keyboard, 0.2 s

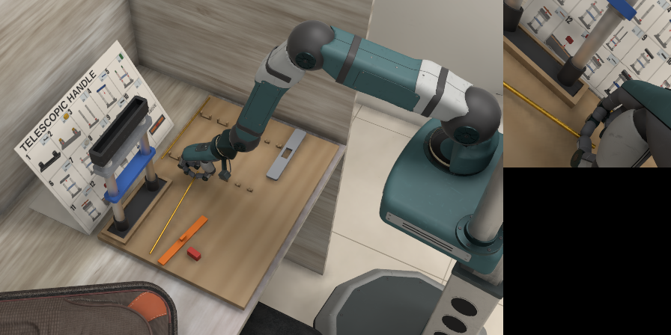R -141 1414 1077, -12 99 -3, -91 -9 40, 0, tips 18 37 106, 20 52 108, 6 44 66. Base. Camera 1456, 0 79 62, 100 -1 0

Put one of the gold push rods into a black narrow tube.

> a8 r8 w8 i5 q3 j5
